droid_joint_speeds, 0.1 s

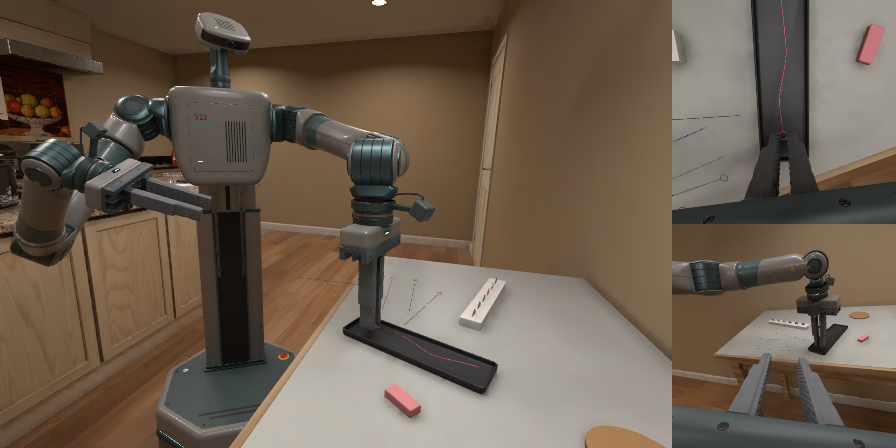R joints 33 25 -22 112 -94 68 -15, 598 -22 193, 20 94 -29, 92 -28 -29, 36. L joints 76 25 -74 56 -107 90 73, 778 255 26, 1 1 -100, 68 -73 0, 11. Torso joints 729. Camera 1265 58 304, -94 26 -22, 26 97 2

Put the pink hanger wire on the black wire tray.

[0.00, 0.00, 0.00, 0.00, 0.00, 0.00, 0.00, 0.72, -0.02, -0.01, -0.01, -0.03, -0.01, -0.03, -0.01, 0.92, 0.000]
